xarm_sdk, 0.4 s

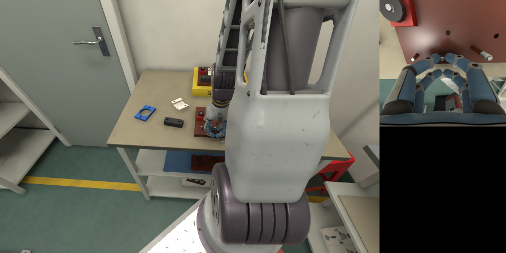R 559 -210 39, 1 0 -100, -68 -74 0, 9, tips 18 -12 147, 18 12 147, -18 8 146, -18 -9 146. Base. Camera 287 141 543, 52 -42 -74, -63 -78 0
arm.set_servo_cartesian([559.0, -210.4, 39.4, -179.9, -0.4, -42.6])
arm.set_gripper_position(59)
arm.move_thumb(18.4, -12.5, 146.7)
arm.move_index(18.4, 12.3, 146.9)
arm.move_middle(-18.4, 8.4, 146.1)
arm.move_ring(-18.4, -8.6, 146.1)
base.move(0.0, 0.0, 0.0)

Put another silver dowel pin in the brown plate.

arm.set_servo_cartesian([559.1, -210.4, 43.0, -179.9, -0.4, -42.6])
arm.set_gripper_position(95)
arm.move_thumb(18.4, -15.6, 146.7)
arm.move_index(18.4, 15.6, 146.9)
arm.move_middle(-18.4, 14.5, 147.0)
arm.move_ring(-18.4, -14.7, 146.5)
base.move(0.1, 0.1, 0.0)
